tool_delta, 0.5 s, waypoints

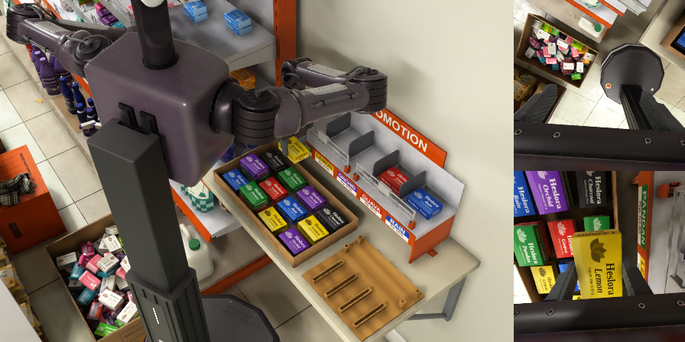R 52 1250 1308, 0 100 0, 84 0 55, 55. L -387 1182 1375, 0 100 0, 86 0 -52, 110. Base. Camera 2240, -4 72 70, 100 5 0

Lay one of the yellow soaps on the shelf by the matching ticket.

R467565426500500497497 L500500500500500500500
